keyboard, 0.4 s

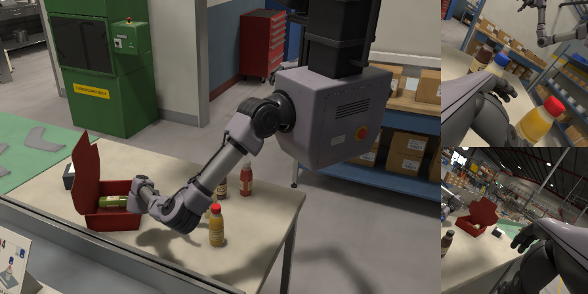R 262 565 1578, -43 89 -14, -89 -44 -9, 60, tips 15 9 124, 24 84 125, 5 84 125, -14 84 122, -36 85 110. L -82 849 1037, 84 34 -43, -45 0 -89, 80, tips 15 1 124, 25 -94 126, 5 -95 125, -15 -94 122, -38 -93 108. Base. Camera 966, 0 49 87, 100 1 0

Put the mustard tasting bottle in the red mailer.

R> x1 L> d10 f7 s5 x6 thumb 0 -4 0 index 0 3 0 middle 0 5 0 ring 0 5 0 little 1 2 0
